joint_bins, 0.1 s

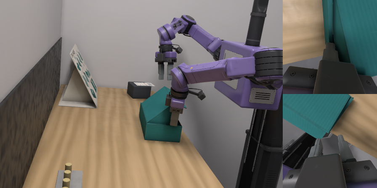R joints 129 48 63 121 -32 -90 49, 391 -125 206, -9 15 -98, 65 -74 -17, 40. L joints 119 60 51 126 -56 -71 61, 398 176 88, -4 -24 -97, -24 -94 25, 0. Torso joints 776. Base. Camera 719 1364 507, -14 -96 -25, -99 12 11

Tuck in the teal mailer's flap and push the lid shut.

124 119 134 122 130 122 113 195 128 128 128 128 128 128 128 0 128 128 128 128
